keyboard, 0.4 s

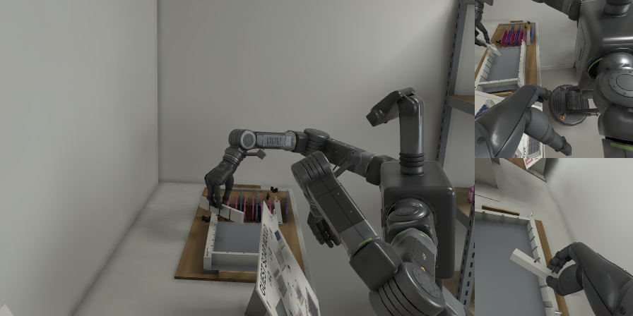R -34 536 1452, 0 100 0, -69 0 -72, 8, tips 15 34 124, 24 57 125, 6 57 125, -10 43 56, -22 41 51. L 272 458 1024, 55 81 -18, 13 -30 -95, 96, tips 15 12 123, 21 -106 124, 4 -106 125, -13 -107 122, -28 -104 102. Base. Camera 659, 1 25 97, 100 -4 0

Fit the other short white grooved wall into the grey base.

R> d31 r1 w25 q16 x8
